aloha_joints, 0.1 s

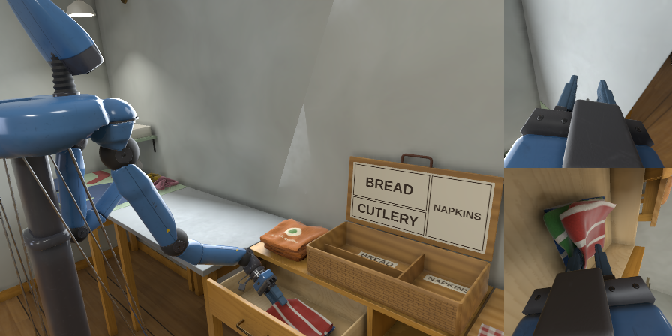R joints 11 15 52 -60 -68 14, 476 -477 699, 0 -82 -57, 0 -57 82, 26. L joints 13 -15 139 7 -90 -101, 426 267 930, 56 0 -83, -83 0 -56, 40. Torso joints 665. Base. Camera -356 -1269 1547, 66 71 -27, 72 -69 -7
[0.229, -0.265, 2.422, 0.126, -1.569, -1.763, 0.42, 0.195, 0.255, 0.906, -1.049, -1.188, 0.240, 0.28, 0.665, 0.000, 0.000, 0.000]

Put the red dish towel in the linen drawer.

[0.229, -0.264, 2.421, 0.126, -1.569, -1.764, 0.42, 0.198, 0.250, 0.922, -1.046, -1.191, 0.229, 0.31, 0.665, 0.000, 0.000, 0.000]
